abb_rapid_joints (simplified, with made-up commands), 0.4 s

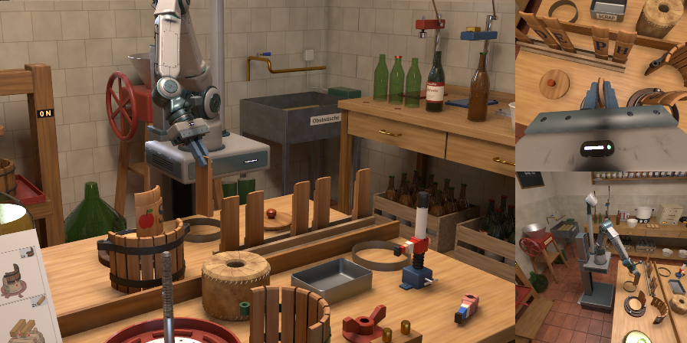R joints 63 21 23 123 57 30 -109, 490 -232 229, 59 19 -79, 32 -95 1, 12. Torso joints 542. Base. Camera 1958 -1068 681, -79 55 -27, 57 82 0
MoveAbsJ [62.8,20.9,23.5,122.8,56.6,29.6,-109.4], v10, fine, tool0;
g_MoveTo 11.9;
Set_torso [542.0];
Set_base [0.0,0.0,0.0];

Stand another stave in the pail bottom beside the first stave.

MoveAbsJ [67.8,23.0,17.3,118.0,57.5,28.4,-105.4], v300, fine, tool0;
g_MoveTo 0.0;
